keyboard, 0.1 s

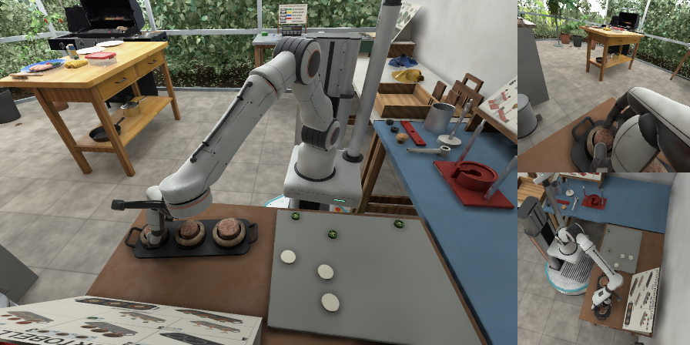R -316 542 422, -40 90 -14, -35 -1 94, 18, tips 24 38 155, 24 93 157, 9 63 94, -14 60 83, -31 58 75. Camera 580, -2 63 78, 100 3 0

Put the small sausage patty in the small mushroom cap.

> f1 z3 thumb 0 -1 0 index 0 1 0
